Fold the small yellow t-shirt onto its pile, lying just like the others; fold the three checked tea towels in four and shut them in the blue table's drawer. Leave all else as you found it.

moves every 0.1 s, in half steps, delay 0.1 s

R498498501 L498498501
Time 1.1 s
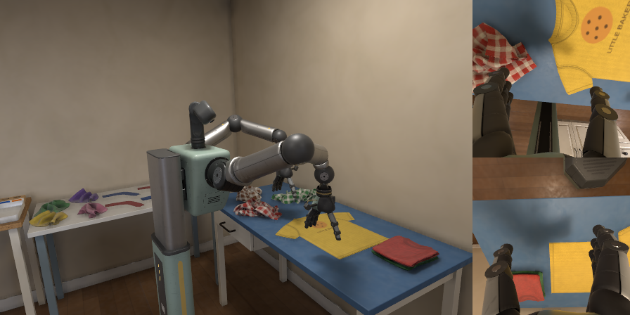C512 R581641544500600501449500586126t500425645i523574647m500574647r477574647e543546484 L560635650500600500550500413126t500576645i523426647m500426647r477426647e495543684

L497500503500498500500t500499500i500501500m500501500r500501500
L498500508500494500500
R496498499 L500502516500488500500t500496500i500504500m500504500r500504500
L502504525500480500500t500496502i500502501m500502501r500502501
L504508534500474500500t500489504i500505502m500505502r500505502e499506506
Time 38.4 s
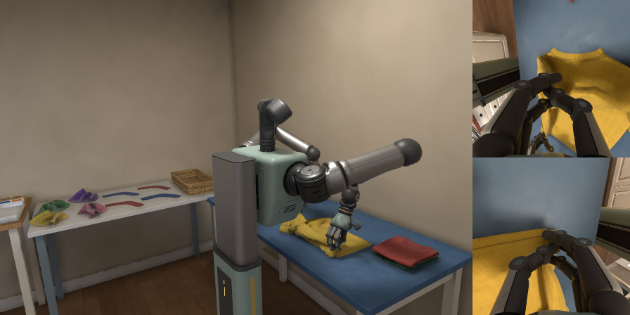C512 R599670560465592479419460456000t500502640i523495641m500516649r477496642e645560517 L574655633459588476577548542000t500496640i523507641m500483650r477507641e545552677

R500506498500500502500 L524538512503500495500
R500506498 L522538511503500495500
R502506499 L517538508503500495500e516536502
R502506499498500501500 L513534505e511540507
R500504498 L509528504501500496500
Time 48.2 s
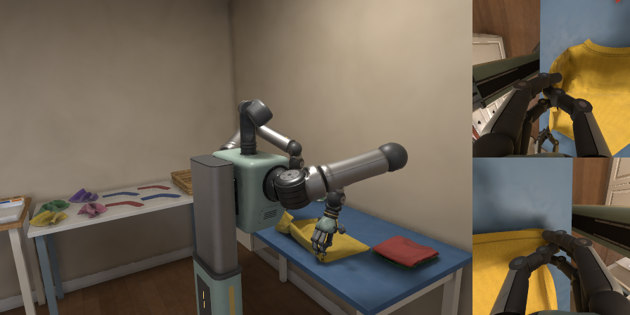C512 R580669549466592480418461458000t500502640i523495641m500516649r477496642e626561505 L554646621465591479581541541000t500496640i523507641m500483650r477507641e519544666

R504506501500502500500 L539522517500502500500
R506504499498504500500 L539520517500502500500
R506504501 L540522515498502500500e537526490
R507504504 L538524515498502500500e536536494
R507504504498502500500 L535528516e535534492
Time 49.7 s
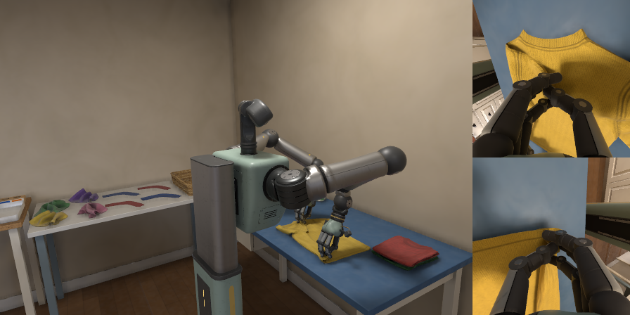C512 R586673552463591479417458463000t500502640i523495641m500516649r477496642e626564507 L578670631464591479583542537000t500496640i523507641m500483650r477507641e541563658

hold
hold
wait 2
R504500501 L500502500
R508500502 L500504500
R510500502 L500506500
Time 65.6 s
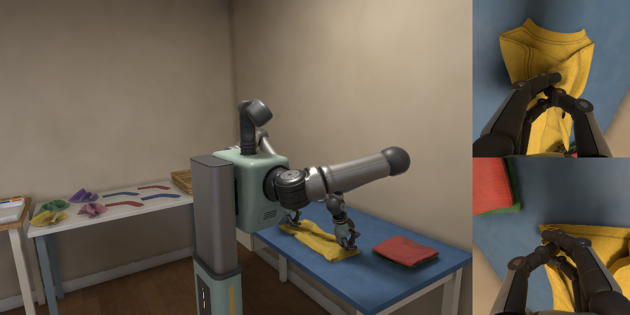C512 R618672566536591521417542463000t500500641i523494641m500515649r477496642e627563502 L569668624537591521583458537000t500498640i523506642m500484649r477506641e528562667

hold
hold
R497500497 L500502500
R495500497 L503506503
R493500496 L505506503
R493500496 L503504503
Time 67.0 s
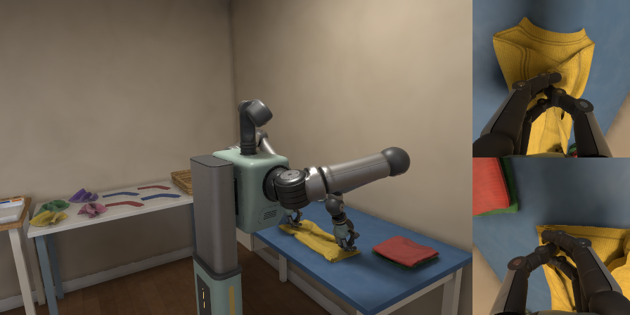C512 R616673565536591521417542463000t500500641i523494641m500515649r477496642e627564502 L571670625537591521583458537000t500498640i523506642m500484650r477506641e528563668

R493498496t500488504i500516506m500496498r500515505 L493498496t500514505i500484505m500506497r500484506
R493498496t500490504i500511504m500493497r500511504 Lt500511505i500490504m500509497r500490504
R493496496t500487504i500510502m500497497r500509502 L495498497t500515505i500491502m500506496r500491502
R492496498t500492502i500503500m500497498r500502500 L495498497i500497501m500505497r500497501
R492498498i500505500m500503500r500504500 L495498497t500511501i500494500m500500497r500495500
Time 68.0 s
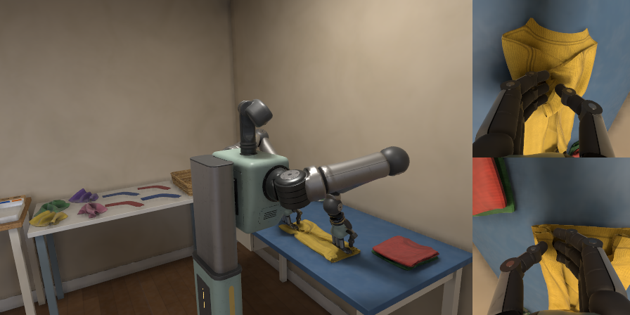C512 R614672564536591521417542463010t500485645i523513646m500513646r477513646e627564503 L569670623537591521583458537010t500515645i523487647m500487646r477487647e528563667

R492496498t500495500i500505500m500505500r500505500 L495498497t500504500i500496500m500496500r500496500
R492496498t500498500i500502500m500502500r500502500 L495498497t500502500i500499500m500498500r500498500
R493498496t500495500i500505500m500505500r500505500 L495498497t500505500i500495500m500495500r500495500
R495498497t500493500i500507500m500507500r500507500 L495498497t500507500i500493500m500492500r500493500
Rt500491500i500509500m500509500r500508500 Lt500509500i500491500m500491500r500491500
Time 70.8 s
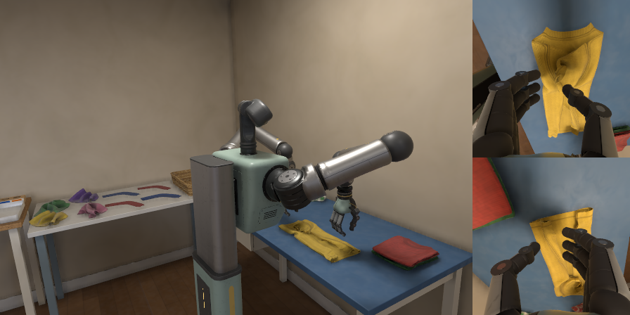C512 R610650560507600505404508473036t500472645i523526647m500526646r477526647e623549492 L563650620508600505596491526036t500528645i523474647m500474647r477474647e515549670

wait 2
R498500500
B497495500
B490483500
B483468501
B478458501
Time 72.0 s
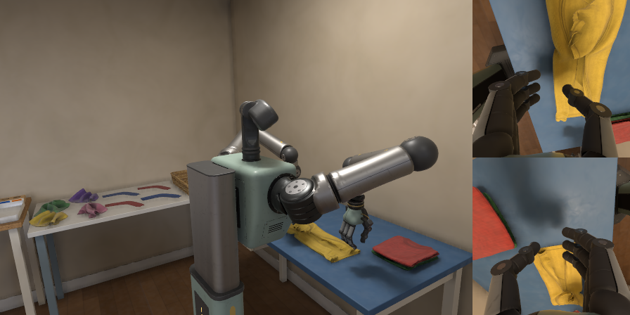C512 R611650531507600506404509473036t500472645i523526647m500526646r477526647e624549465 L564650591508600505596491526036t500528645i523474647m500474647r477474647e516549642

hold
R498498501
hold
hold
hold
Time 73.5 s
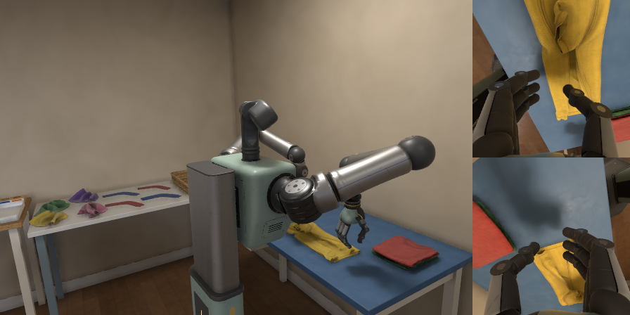C512 R607650535505600504400506492038t500471645i523527647m500527647r477527647e624550469 L574650593505600504600494507038t500529645i523473647m500473647r477473647e524549638

R474502512501534506500 L557500493501534506500r500499500
R476502513501534506500t500499500i500501500m500501500r500501500 L554500488501532504500t500501500i500499500m500499500r500498500
R478504513501532504500t500498500i500502500m500502500r500502500 L553502486501532504500t500501500i500499500m500499500e546494461
R480504514501532504500e499504520 L549502485501534504500t500502500i500499500m500499500r500498500
R482504514501534506500 L547502482501534504500i500499500m500499500
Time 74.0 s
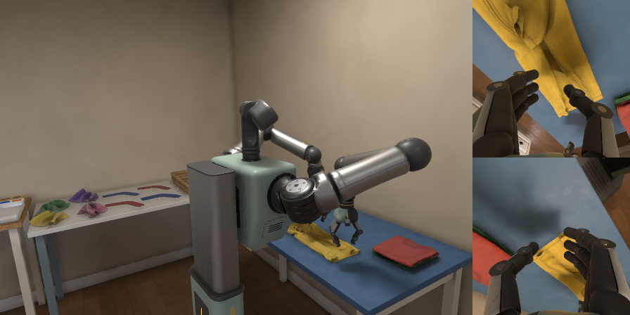C512 R601652539501600503403501523042t500469645i523529647m500529647r477529647e625552474 L590651591501600503597500476042t500530645i523471647m500471647r477471647e536548629

R484506517501534504500 L544504478501532504500i500499500m500499500
R485506519501532502500t500499500 L543504473499532504500i500499500m500499500
R485506519503532503500 L545504465499534504500
R485508521505534503500 L548506460501534504500
R485510521505534503500 L550508454501534504500
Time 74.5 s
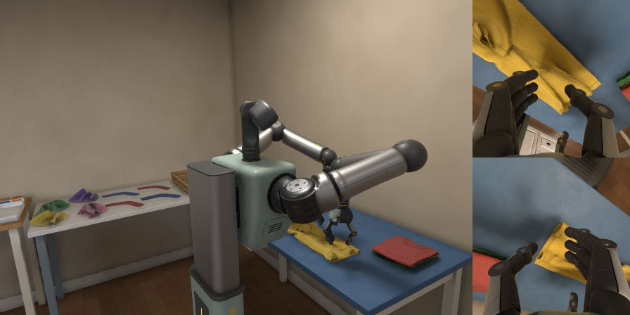C512 R597654544499600505415496553044t500468645i523530647m500530647r477530647e625555478 L603652584497600503585504447044t500532645i523470647m500470647r477470647e549549615

R485510519504532501500 L548512452499534504500
R485512521504534501500 L546516451499534504500
R485514521504534501500e499510522 L544518453501532504500
R488518518504532501500 L539520458501532504500
R489520514504532501500 L533522463499534504500
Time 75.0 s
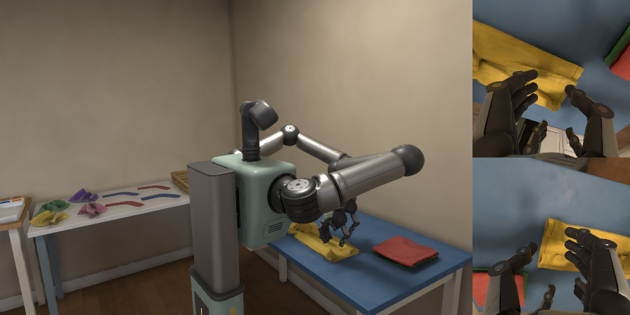C512 R593658550499600509438492578044t500468645i523530647m500530647r477530647e625558484 L617657570492600505561509421044t500532645i523470647m500470647r477470647e560553596

R489524510506532501500 L522526474499534504500
R492528506506530501500 L512532484499530504500e520536468
R495542503502520500500 L503544495500518502500e517550490
R498552501 L498554500e514558503
R498546501500500500500 L498544501e510546502
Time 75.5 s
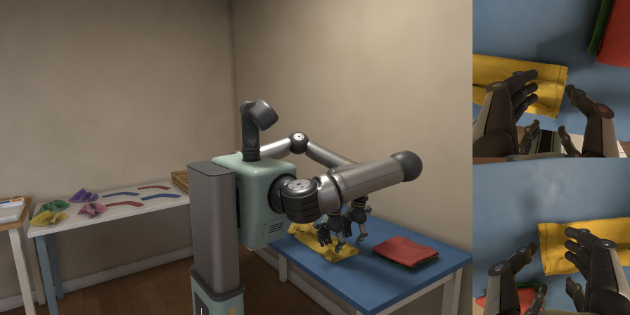C512 R592667552500599512456489589044t500468645i523530647m500530647r477530647e627566487 L621667566490599506543510410044t500532645i523470647m500470647r477470647e565564590

R498530500 L498528501500500498500
R497512497 L496512499
hold
hold
hold
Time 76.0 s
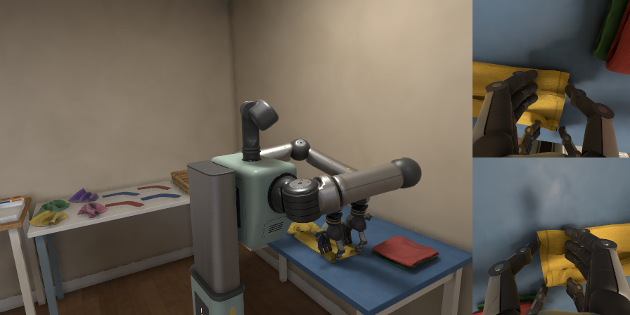C512 R592672552500599512456489589044t500468645i523530647m500530647r477530647e627569487 L621672566491599507543510410044t500532645i523470647m500470647r477470647e566567590

R500498502
hold
R498500500 L498500500
L497500495
R498504500 L497504493
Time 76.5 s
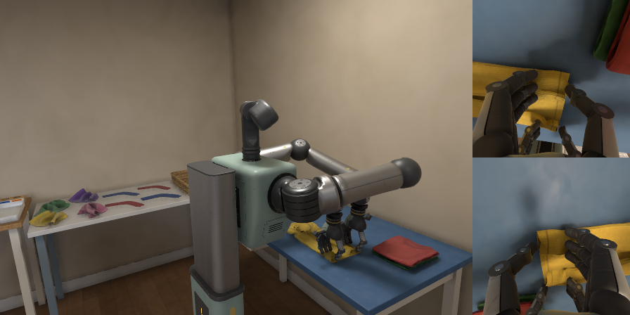C512 R592672552500599512456489589044t500468645i523530647m500530647r477530647e627570487 L621672566491599507543510410044t500532645i523470647m500470647r477470647e566567590

R499508498 L498508491
R499514498 L497512493
R498516500 L497514495
R498514500 L498514500
R498510500 L498510501
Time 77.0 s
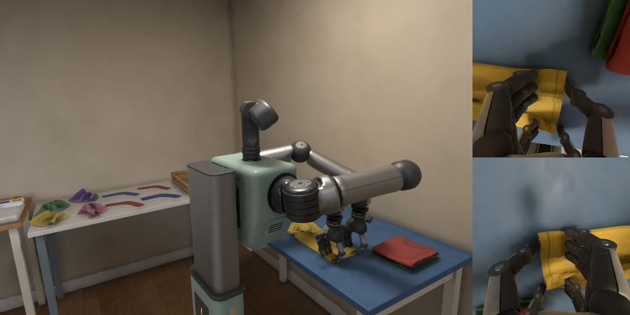C512 R592675551500599512456489589044t500468645i523530647m500530647r477530647e627572487 L621676564491599507543510410044t500532645i523470647m500470647r477470647e567569588

R498510501 L497508503
R498510501
hold
L498508501t500502501
Rt500498501r500501500
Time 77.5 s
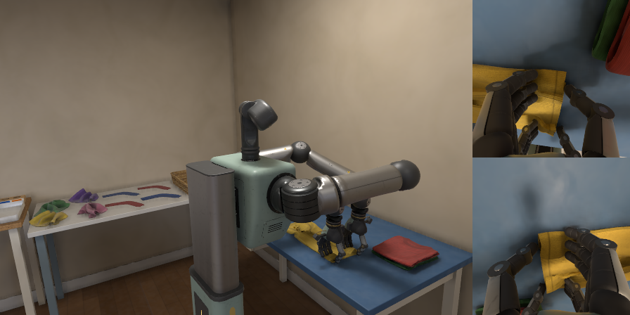C512 R592676551501599511456490589044t500469644i523530647m500530647r477530647e627572488 L621676564492599506543509410044t500531645i523470647m500470647r477470647e567570589

Rt500501501i500498500m500498500r500498500 Lt500500501i500501500r500501500
Rt500503500 Lt500495499i500503499m500503499r500503499
Rt500509499i500495499m500495499r500495499 Lt500490498i500506499m500506499r500506499
Rt500515496i500492498m500492498r500492498 Lt500487497i500507499m500507499r500507499
Rt500517496i500492498m500491498r500491498 Lt500482495i500509498m500510498r500510498
Rt500520494i500489498m500489498r500489498 Lt500483495i500510498m500510498r500510498
Rt500512497 Lt500491498i500507499m500508499r500507499
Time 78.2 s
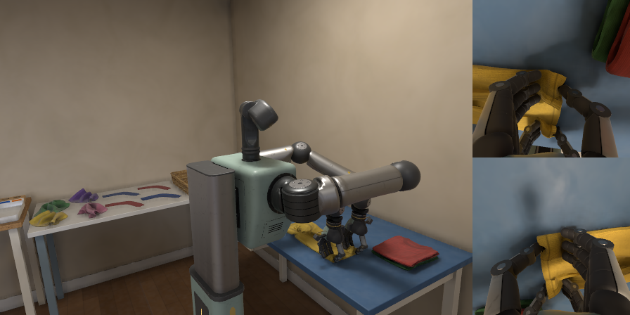C512 R592676552500599512456490589024t500482641i523522645m500523645r477523645e627572488 L621677564491599506543510410023t500517641i523478645m500477645r477478645e567570588

Rt500504500i500496500m500495500r500495500 Lt500498501i500503500m500504500r500504500
Rt500498503i500499501m500497501 Lt500503503i500501501m500502501r500502501
Rt500495503m500499501r500499501 Lt500505503i500499501r500500501
Rt500495503i500501501m500499501 Li500499501m500501501
Rt500493503i500503501m500501501r500502501 Lt500506502i500497501m500499501r500498501
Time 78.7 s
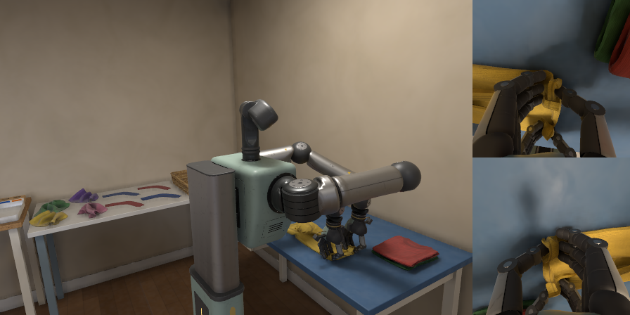C512 R592676552500599513456489589014t500486642i523516645m500518645r477518645e627572487 L621676564491599507543510410017t500515642i523482645m500481645r477482645e567570588

Rt500491502i500506501m500504501r500504501 Lt500508502i500495501m500497501r500496501
Rt500491502i500506501m500505501r500505501 Lt500508502i500495501m500496501r500496501
Rt500490503m500505502r500505502 L496504499t500509502m500496501r500495501
Rt500490503m500505502r500505502 Lt500509502m500496501
Rt500495502m500502501r500502501 Lt500504502i500500501m500498501r500499501
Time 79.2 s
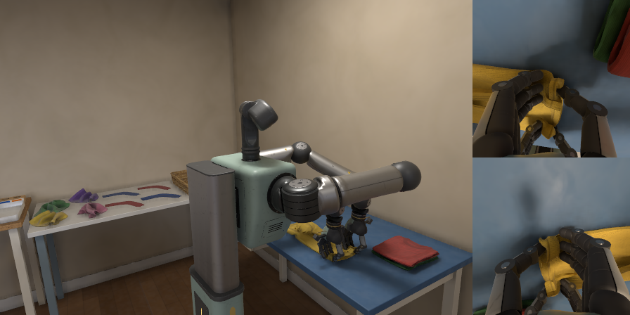C512 R592676552500599513456489589022t500481643i523522646m500521646r477521646e627572487 L621676564491599507543510410023t500520643i523478646m500478646r477478646e567570588

Rt500500501i500498500m500499500r500499500 Lt500499501i500502500m500501500r500502500
Rt500504499i500496499m500497499r500496499 Lt500494499i500505499m500504499r500505499
Rt500506499i500495499m500496499r500495499 Lt500490497i500506498m500506499r500506498
Rt500512496i500493498m500492498r500492498 Lt500485494i500509497m500509498r500509497
Rt500515495i500491498m500491498r500491498 Lt500486495i500508498m500509498r500508498
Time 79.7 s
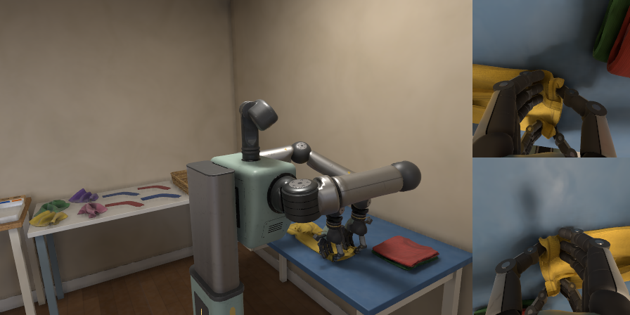C512 R592676552500599513456489589018t500484643i523519646m500520645r477520646e627572487 L621676564491599507543510410016t500515642i523482646m500481645r477482645e567570588

Rm500492498r500492498 Lt500491497m500507499
Rt500509497i500494499m500493499r500493499 Lt500494498i500504499m500506499r500506499
Ri500496499m500493499r500494499 Lt500496499m500506499
Rt500506498i500496500m500492499r500494499 Lt500494498i500504499m500507498r500506499
Rt500508497i500496499m500491498r500493498 Lt500491496i500505499m500509498r500507498
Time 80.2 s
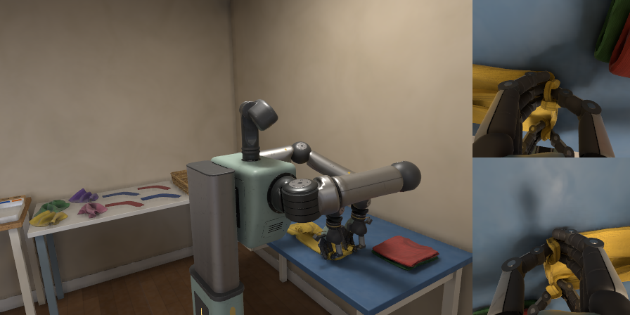C512 R592676552500599513456488589003t500494640i523510644m500515645r477512645e627572487 L621676564491599507543510410004t500506640i523489644m500485645r477488644e567570588

Rt500510496i500496499m500490498r500493498 Lt500489495i500505499m500510498r500507498
Rt500512495i500495499m500488497r500492498 Lt500489495i500505499m500511497r500508498
Rt500512494i500496499r500492498 Lt500489495m500512497
Rt500513493i500496499m500486496r500492497 Lt500489494i500503499r500507498
Rr500492497 Lt500488494i500503499m500513496r500507498
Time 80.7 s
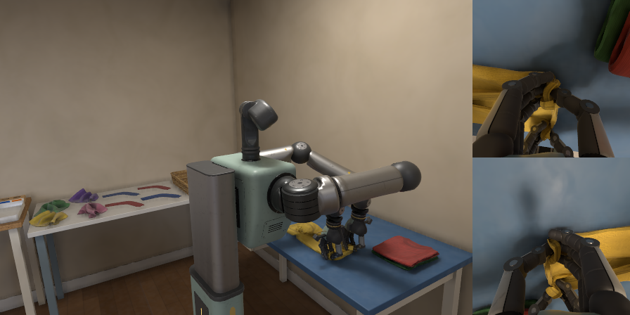C512 R592676552500599513456488589002t500496641i523504643m500515646r477509645e627572487 L621676564491599507543510410002t500504640i523495643m500485645r477491644e567570588

Rt500513493
Rm500485496 Lr500507498
Ri500499500 Lt500488494m500514496
Rr500492497 Li500502500
Rt500513493i500499500m500485495 Lr500507497
R498500500 L498498501t500487493
R496494501i500499500 L495492503i500503499m500515495r500508497
R495480505m500484495 L495478505m500515495
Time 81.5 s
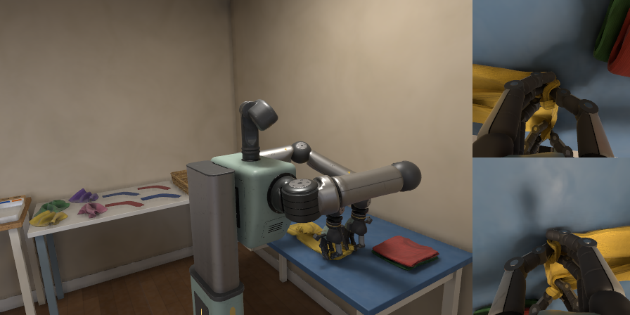C512 R592675552500599513456489589001t500496641i523501642m500515646r477507644e627572487 L621676564491599507543510410001t500504641i523497643m500485646r477493644e567569588

R492464508t500514493 L494464509t500487493
R492458508i500499500 L491456510m500516495
R492460508t500514492m500483494r500493497e495470503 L489458510t500486493
R492470508i500499500 L494468507r500507497
R495480505t500514492r500492498 L497482505t500486492i500502500
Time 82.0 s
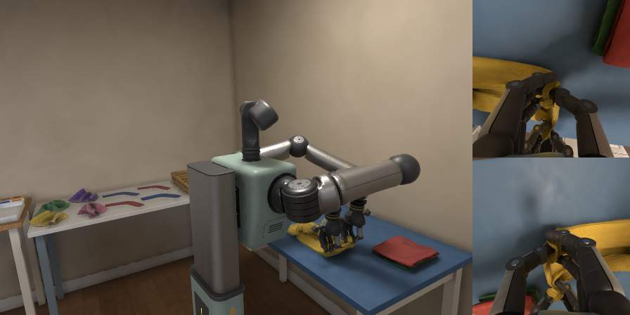C512 R591666554500599512456489589001t500497641i523500642m500516647r477506644e626565488 L619666566491599507543510410001t500503641i523499642m500484647r477494644e564563592

Ri500499500 L497492503t500486492m500517494r500508497
Rm500482494r500492497
hold
R498498501t500515491i500499499 Lt500485492m500518494r500508497
Rm500482493r500492496 L496496501i500501500
R495492503 L495492503m500518493
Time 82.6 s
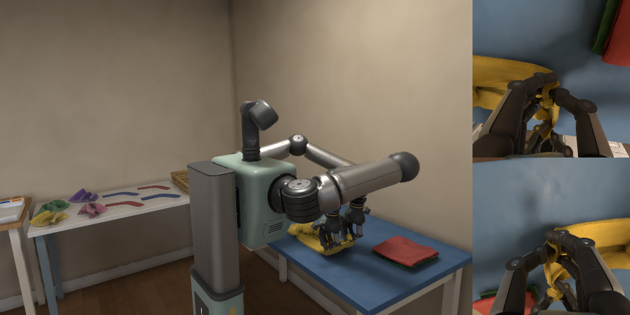C512 R591665554500599512456489589001t500497641i523499642m500515648r477505645e626565488 L619665567491599507543510410001t500503641i523501642m500484648r477494645e564562592

R494484507 L494484507t500485491m500519493r500509497
R491470514 L491470512t500484491i500501500
R487456522 L489456520i500501499r500509496
R483448529 L485446529
R482444535498500500500 L479444536i500501500r500509496
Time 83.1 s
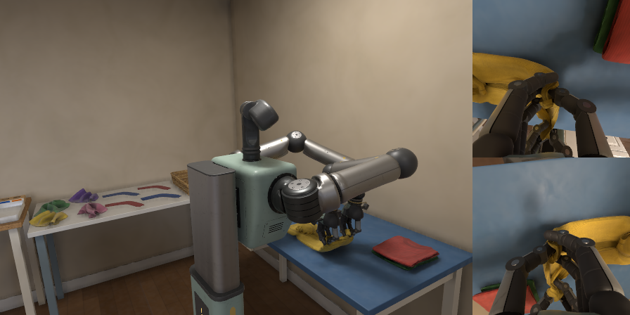C512 R589657558500599512456489589001t500497641i523498641m500515648r477505645e624560491 L617657571491599507543510410001t500503642i523502641m500484648r477495645e561555597

R478444540493500496500 L478444542494500499500i500501500m500520492
R475448545487500493500e453440569 L478448542487498495500
R477456546485502492500e442434571 L478456542485498492500t500484490
R480462541487502493500e440440562 L478464540485500492500
R483474527491500496500e455458543 L483474529489500495500
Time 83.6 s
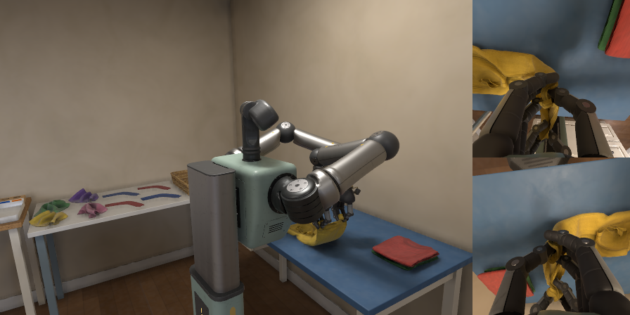C512 R584644569505600502456500590001t500497641i523498641m500515648r477505645e612545507 L612644582496600497544499410001t500503642i523503642m500484648r477496645e549548613

R491484514494500499500e469474528 L490484516
R497494503 L497494503498500500500
hold
hold
hold
